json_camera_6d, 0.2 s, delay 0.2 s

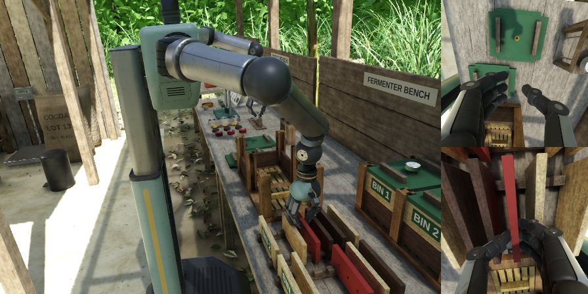R 260 228 992, 3 93 38, -99 9 -14, 8, tips 0 -13 145, 23 13 147, 0 13 147, -23 13 146. L 197 -184 1663, 8 92 38, 98 -14 12, 24, tips 0 22 145, 23 -20 147, 0 -20 147, -23 -20 147. Base. Camera 690, -8 -92 -38
{"right": {"position": [0.260, 0.228, 0.992], "rotation": [0.158, 0.367, -0.917, -0.987, 0.087, -0.135], "gripper": 0.008, "thumb": [0.000, -0.013, 0.145], "index": [0.023, 0.013, 0.147], "middle": [0.000, 0.013, 0.147], "ring": [-0.023, 0.013, 0.146]}, "left": {"position": [0.197, -0.184, 1.663], "rotation": [-0.162, -0.367, 0.916, 0.983, -0.140, 0.118], "gripper": 0.024, "thumb": [0.000, 0.022, 0.145], "index": [0.023, -0.020, 0.147], "middle": [0.000, -0.020, 0.147], "ring": [-0.023, -0.020, 0.147]}, "base": [0.000, 0.000, 0.000]}

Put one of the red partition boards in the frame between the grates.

{"right": {"position": [0.258, 0.214, 0.986], "rotation": [0.158, 0.367, -0.917, -0.987, 0.088, -0.135], "gripper": 0.000, "thumb": [0.000, 0.017, 0.126], "index": [0.023, -0.004, 0.139], "middle": [0.000, -0.006, 0.139], "ring": [-0.023, -0.002, 0.139]}, "left": {"position": [0.197, -0.184, 1.663], "rotation": [-0.162, -0.367, 0.916, 0.983, -0.140, 0.117], "gripper": 0.024, "thumb": [0.000, 0.022, 0.145], "index": [0.023, -0.021, 0.147], "middle": [0.000, -0.021, 0.147], "ring": [-0.023, -0.021, 0.147]}, "base": [0.000, 0.000, 0.000]}
